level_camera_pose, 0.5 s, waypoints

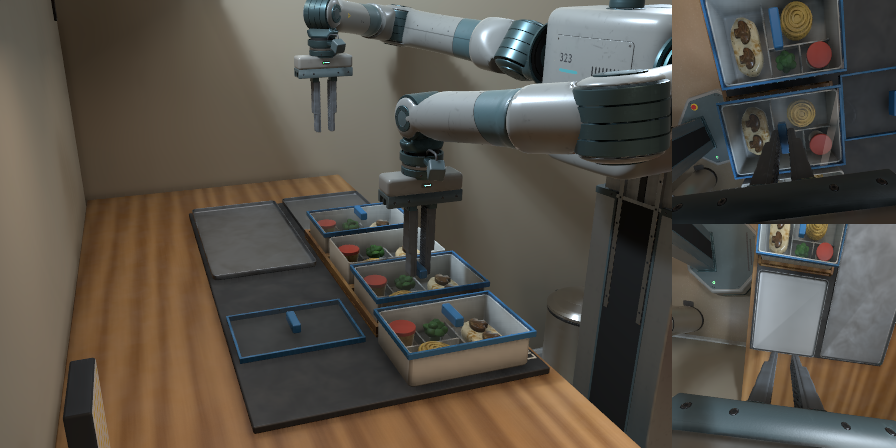R -33 348 1579, 0 100 0, -96 0 -29, 22. L 131 473 1034, 0 100 0, -96 0 -29, 14. Base. Camera 1399, -1 35 93, 100 2 0
R492587645500600500404500471022 L533618509500600500404500471014 B500500500

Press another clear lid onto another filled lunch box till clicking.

R491587644500600500404500471022 L533617508500600500404500470010
